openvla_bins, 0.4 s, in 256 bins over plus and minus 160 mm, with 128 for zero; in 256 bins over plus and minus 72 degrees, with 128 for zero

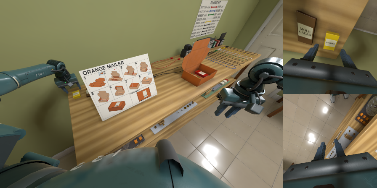R 352 85 408, 0 72 69, -97 -16 17, 30. L -487 -32 677, -15 56 81, -83 38 -41, 72. Base. Head 12 44. Camera 508, 0 -72 -70

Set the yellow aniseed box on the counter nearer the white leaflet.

128 128 128 128 128 128 69 127 148 147 128 129 129 166 128 128 128 128 128
